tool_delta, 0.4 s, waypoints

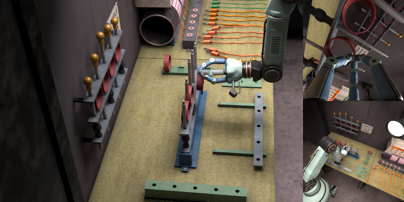R 94 1088 1503, -98 10 18, -10 -99 2, 1, tips 0 -10 146, 6 5 144, -6 5 144. Base. Camera 1319, -5 63 78, 100 8 0

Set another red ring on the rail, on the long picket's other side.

R501502524501499500499t500508496i494495496m505496497
